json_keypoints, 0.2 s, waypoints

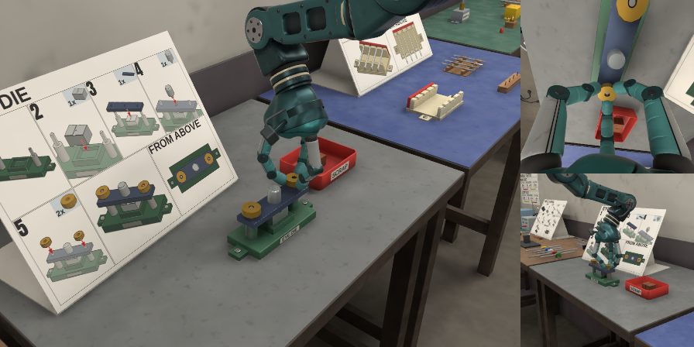R 468 72 78, 0 -1 -100, 100 -5 0, 22, tips 0 -19 150, 16 9 150, -17 10 150. Base. Camera -129 558 549, 70 -49 -52, -57 -82 0
{"arm": {"points": [467.5, 73.6, 197.9, 447.1, 73.3, 77.9, 488.6, 71.4, 78.0], "thumb": [0.0, -19.3, 149.8], "index": [16.3, 9.4, 150.0], "middle": [-16.5, 9.5, 149.9]}, "base": [0.0, 0.0, 0.000]}

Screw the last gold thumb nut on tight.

{"arm": {"points": [468.2, 72.5, 195.9, 451.1, 81.9, 75.8, 486.1, 61.9, 76.0], "thumb": [0.0, 9.8, 131.6], "index": [-20.6, -10.5, 118.1], "middle": [20.5, -9.4, 119.9]}, "base": [0.2, 0.0, 0.000]}
